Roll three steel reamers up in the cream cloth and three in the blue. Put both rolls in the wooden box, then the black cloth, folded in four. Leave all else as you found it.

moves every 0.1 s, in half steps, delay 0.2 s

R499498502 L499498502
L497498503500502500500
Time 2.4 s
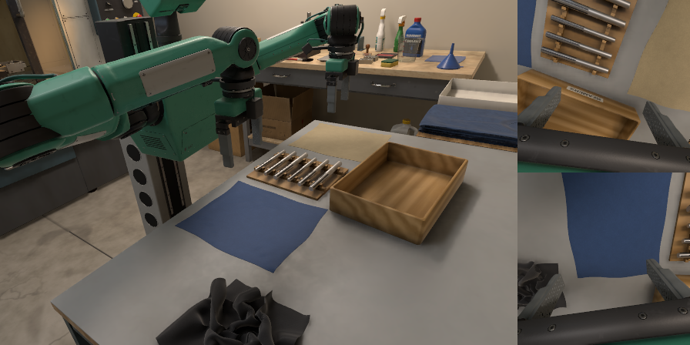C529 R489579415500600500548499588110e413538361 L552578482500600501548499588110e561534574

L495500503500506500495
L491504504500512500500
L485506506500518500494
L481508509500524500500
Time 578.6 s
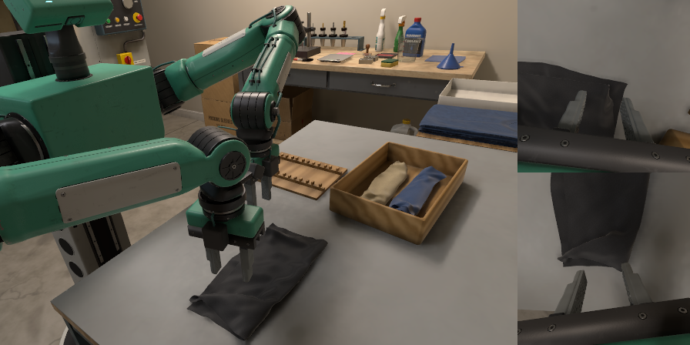C529 R486606356500600500589500455047e406543307 L493610408499600501557500582046e514526494

R517500504500536500500 L487506489
R519502504498536499500 L489506488
R519502504498536499500 L489504488
R518500506500536500500 L487504487
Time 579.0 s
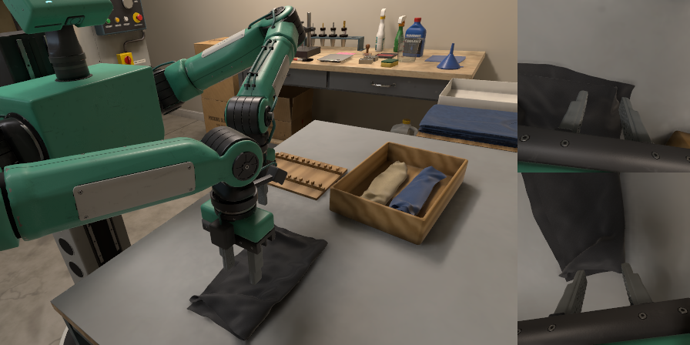C529 R489606356500600500576500435047e410542309 L491611405500600501557499582043e514526490

R518502506500536500500 L487504487500498500500e497500480
R518504506500536498500 L489506488e498500482
R517506510500536498497 L489504488498500500497e498504484
R515506513500536498500 L487504489498500500497e498506484
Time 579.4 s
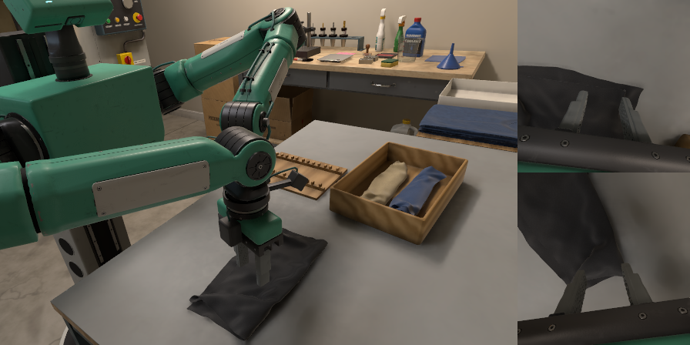C529 R494607357500600499556500417047e413542311 L489612402500600501556499583043e513526486

R515508513500536500500 L487504489e498506482
R515508513500536500500 L489506488e499508480
R516510515500536498500 L489506488e500508482
R516508515500536498500 L489504488e497506480
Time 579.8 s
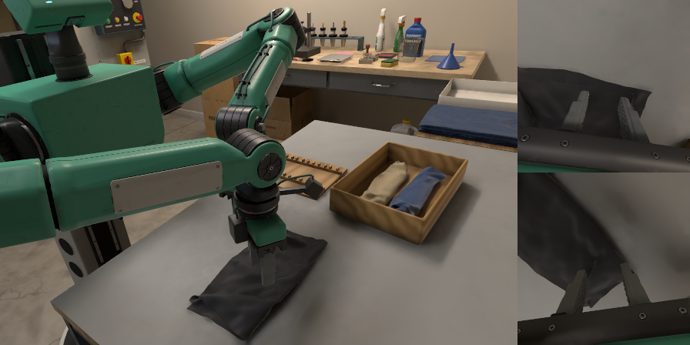C529 R497609359500600500531500405044e417542313 L487614400500600500556500583040e513527483

R514508515500536500500 L487504489
R515508513500536500500 L487504489
R515510513500536498497e523498517 L489506486500500500497
R516510515498534499500 L489506486500500500497
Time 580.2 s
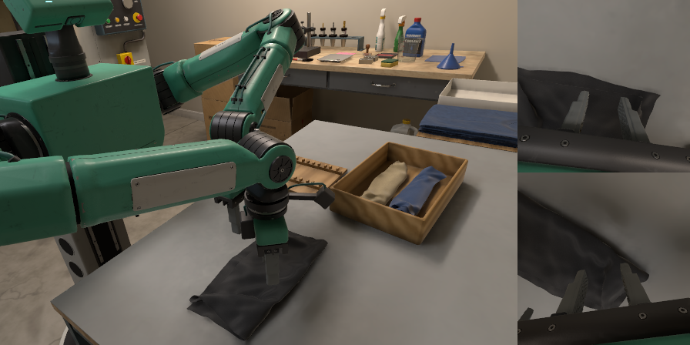C529 R501611362500600500504500400044e421542316 L485615397500600500556500583040e512527479

R516508515498536499500 L487506489
R515508513500536500500 L489504488500498500500
R513508513500536500500 L489504488
R513508513500536498500 L489504488
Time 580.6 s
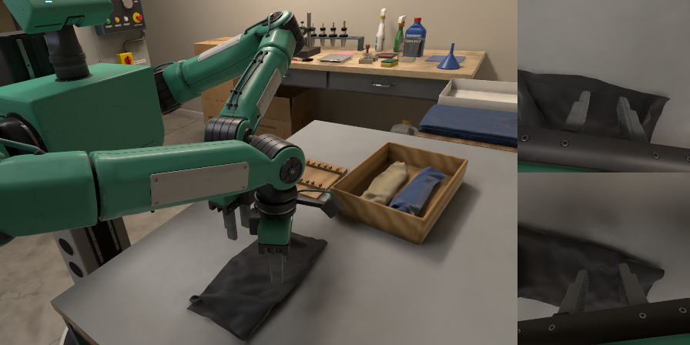C529 R505614365500600499474499403041e425542319 L482617393500600501556500583037e511528475

R513508513500534498500 L489504488
R513506511500528500500 L489504490
R511506510500522500500 L492502494
R506504507500516498500 L495502497
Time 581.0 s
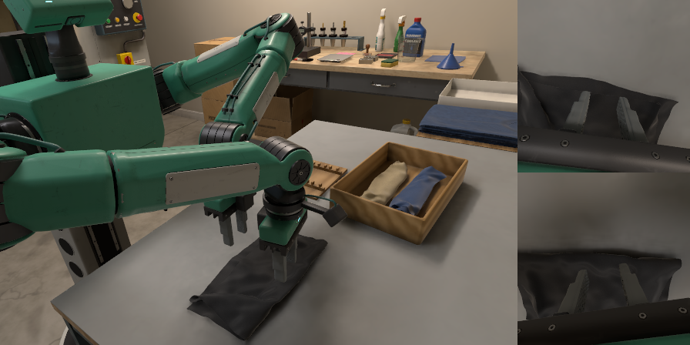C529 R508616367500600499453499412041e429542322 L480618391500600501555500583037e511529472

R501500506500510498500 L495500497
R501498504
hold
hold
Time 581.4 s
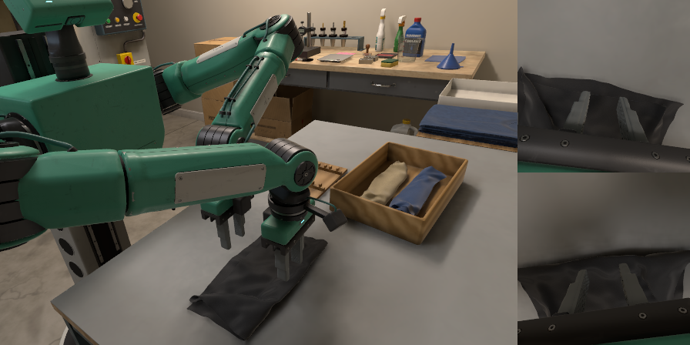C529 R509617368500600499444500417041e430542323 L479618390500600501555500583037e510530471

hold
R496502501 L499502502
R496506501500500500497 L499506502
R499512502500500500497 L500514502
R499518502 L500520500
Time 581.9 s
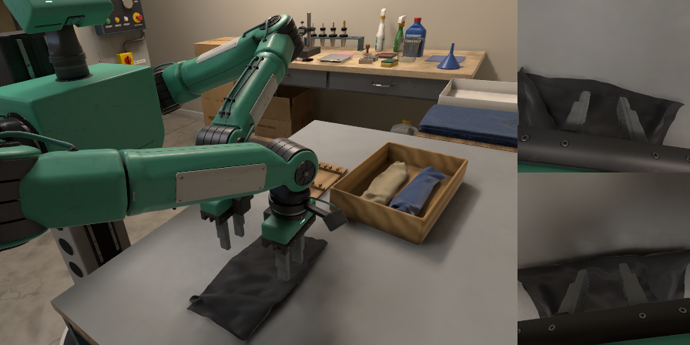C529 R509618368500600499444500417038e430543323 L479619390500600501555500583037e510530471

R497522503 L500522500e500508492
R496522501 L500522500
R497520503 L500522500
R497522503 L499522502
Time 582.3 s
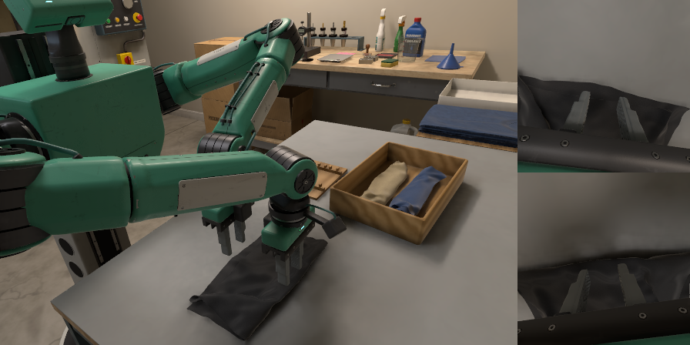C529 R509622369500600499444500417038e430545323 L480624389500600501555500583037e511532469

R497522503 L499522502
R497520503 L500520500
R499514502500500500497 L500514500
R499506502 L499508502
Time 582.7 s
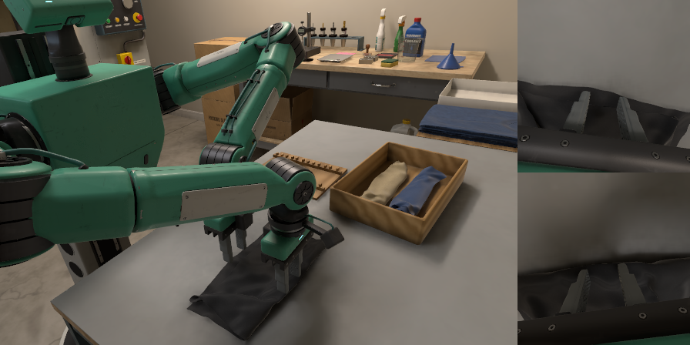C529 R509627369500600499444499417038e431548323 L480629389500600501555500583037e511535468

R498502500 L499504502
hold
hold
R499498502
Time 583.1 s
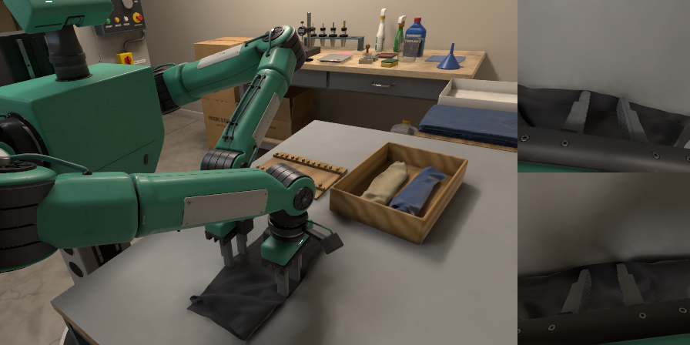C529 R509629369500600499444499417035e431548323 L480630389500600501555500583037e511536468

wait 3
R499500502 L498500500
R499502502 L498502500
R498504500 L499506502
R498506500 L500506502500500500497
R498508500 L500506502500500500508
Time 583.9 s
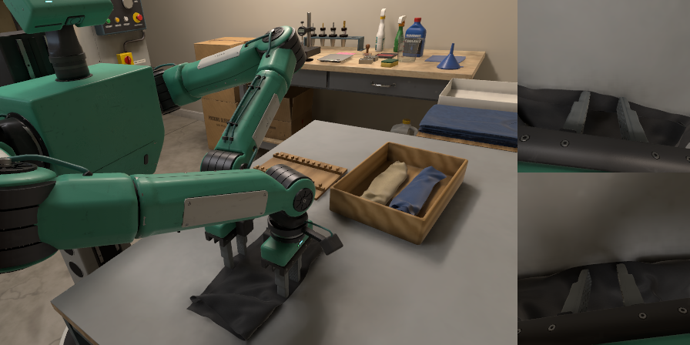C529 R509629369500600499444500417035e431549323 L480631389500600501555500583037e511536467

hold
R498506500500500500493 L500506502500500500494
hold
R498506500499500502500
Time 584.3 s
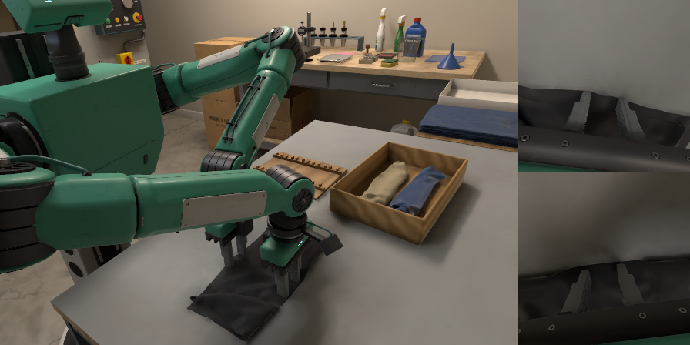C529 R509629369501600500444500417034e431549322 L480631389500600500555500583029e511536467

hold
R498506500498500500495 L499506502500500500494
L499504502
hold
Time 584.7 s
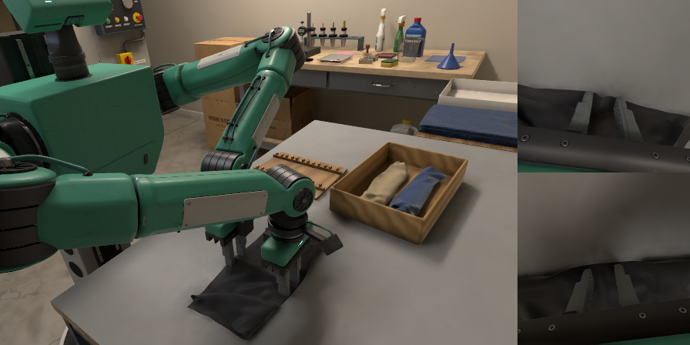C529 R509629369501600499444500417024e431549323 L480631389500600500555500583023e511536468

hold
R498506499500500502494 L499506502500500500494
hold
L499504502
R498506499498500500500
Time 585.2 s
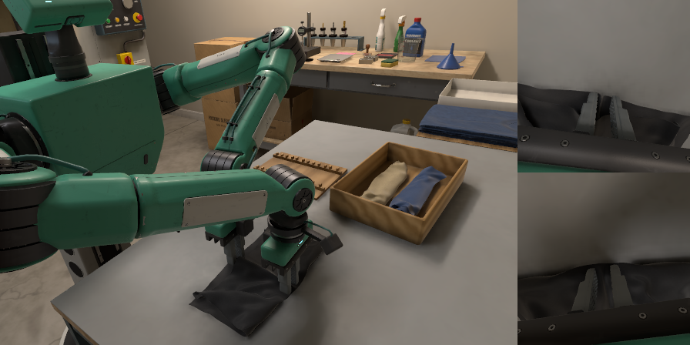C529 R509629369500600500444500417019e431549323 L480631389500600500555500583018e511536468

R498506499498500500493 L498506500500500502495
hold
L500504502
hold
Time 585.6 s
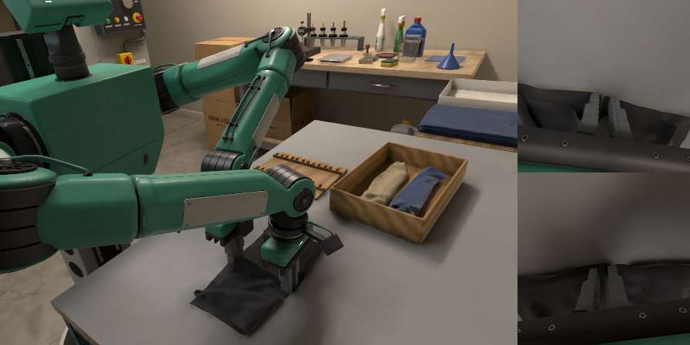C529 R509629369500600500444500417012e431549323 L480631389499600500555500583013e512537468

R496506501500500500494 L499506502500500500494
R496506501500500500494 L499506502500500500494
L499504502
hold
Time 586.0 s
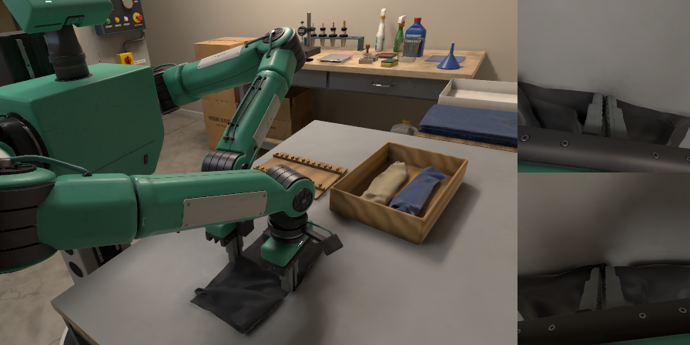C529 R509629369501600500444500417006e431549322 L480631389499600500555500583005e512537468

hold
L499506502
hold
hold
hold
hold
hold
L499504502
hold
hold
L499506502
hold
hold
hold
hold
hold
L499504502
R498508500
L499506502
R498506500
hold
hold
hold
hold
L499504502
hold
L500506502
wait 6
L499504502
hold
L500506502
hold
hold
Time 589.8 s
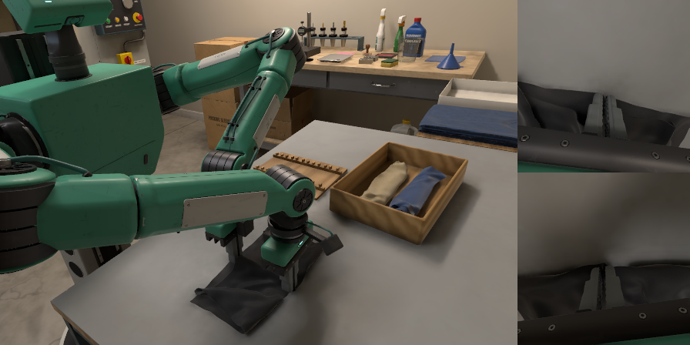C529 R509629369501600500444500417006e431549323 L480631389499600500555500583005e512537468

hold
hold
hold
hold
L499504502
hold
L500506502
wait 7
R498506500498500500497 L499504502502500500497
hold
hold
hold
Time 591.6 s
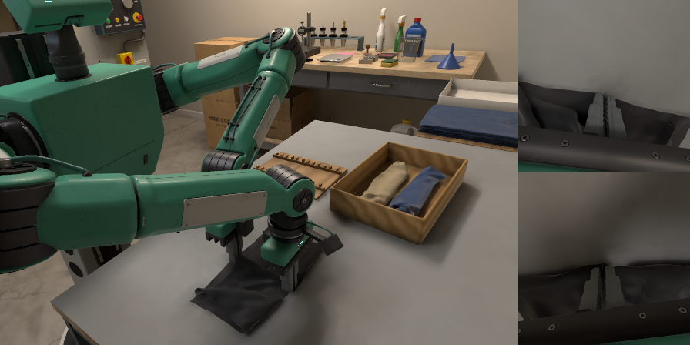C529 R509629369501600499444500417005e431549323 L480631389499600501555500583002e512537467

hold
R496502499 L500500502
R496496499 L500494502
R498484500 L499482502
R499470502 L497470503
R499460502 L497460503
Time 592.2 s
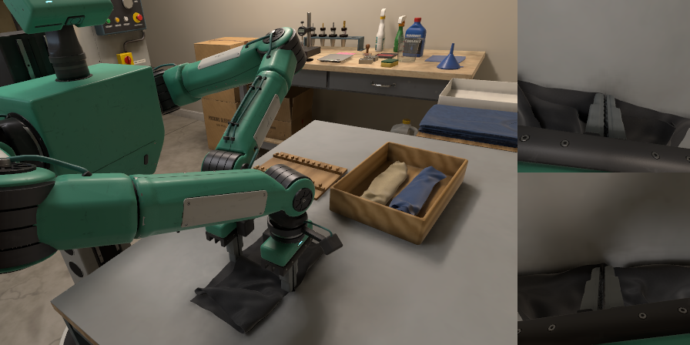C529 R509627369500600499444499417005e431548322 L480629389499600501555500583002e511536468

R498456500 L499456502
R500456500 L498456500
R500456502 L498456500e496478509
R500454502 L499454502e494476510
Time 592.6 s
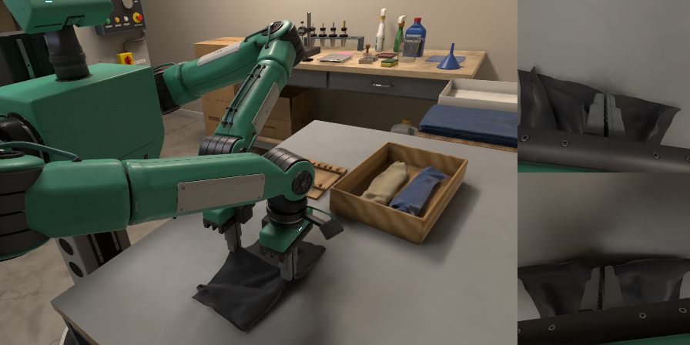C529 R508619369500600499444499417005e429544322 L480621389499600501555500583002e511532470

R498456500 L499456502
R498456500 L499456502
R498456500 L498454500
R499456502 L498456500
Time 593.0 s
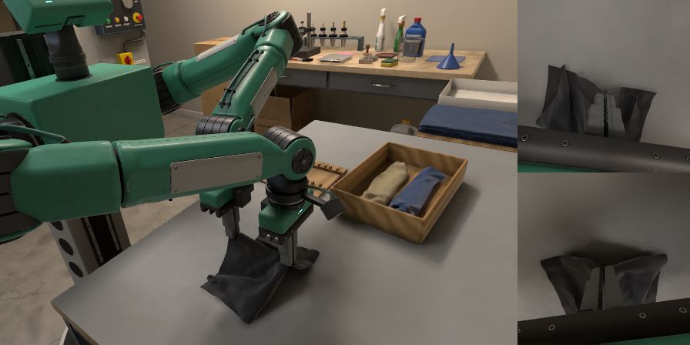C529 R509609369500600499444500417005e428540323 L480610389499600501555500583002e510527472

R499456502 L498456500
R500456502 L499456502e494480508
R500456502 L499454502
R499454502 L498454500
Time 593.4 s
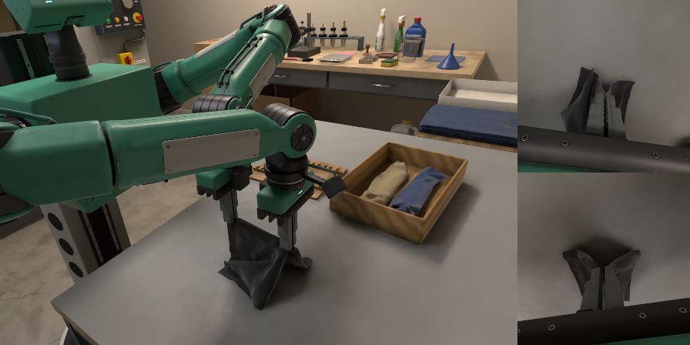C529 R509601369500600499444499417005e427536323 L480602389499600501555500583002e508523474

R499454502 L498456500
R498460500 L499462502
R498466500 L499466502
R499476502 L499474502
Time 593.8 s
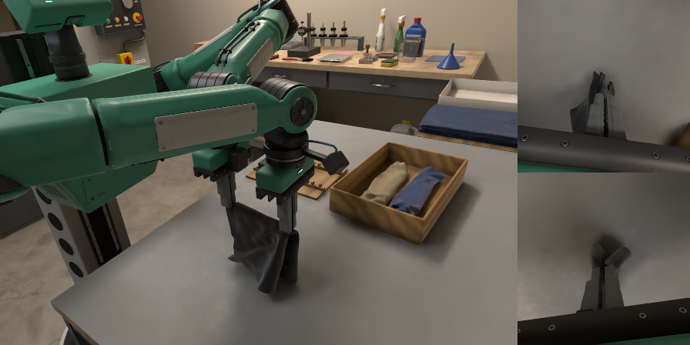C529 R508591369500600499444499417005e426532324 L480592389499600501555500583002e507519476

R500484502 L499484502
hold
hold
hold
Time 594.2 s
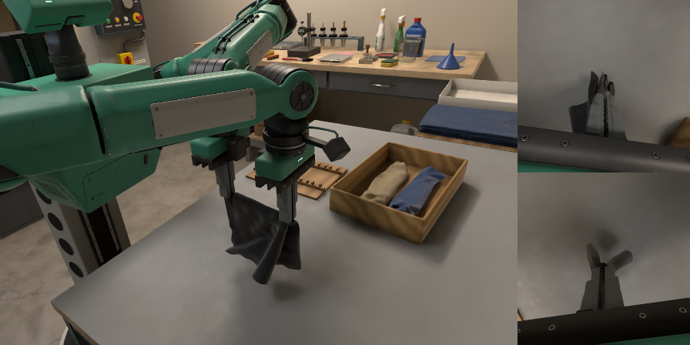C529 R509588369500600499444499417005e426530325 L480589389499600501555499583002e507518477

L496498501
hold
R496498501 L496498501
L496498501
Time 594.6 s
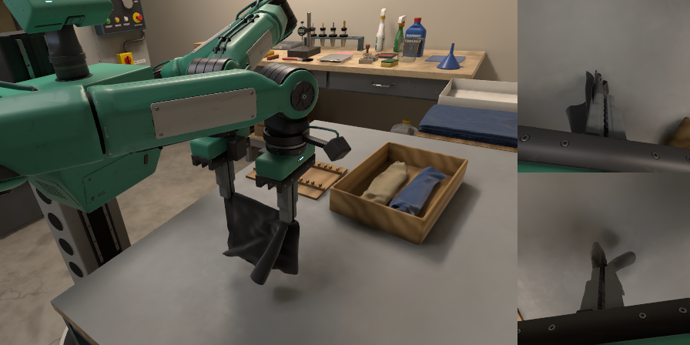C529 R509588369500600499444499417005e426530325 L480589389499600501555499583002e506518476

R498498500
hold
hold
hold
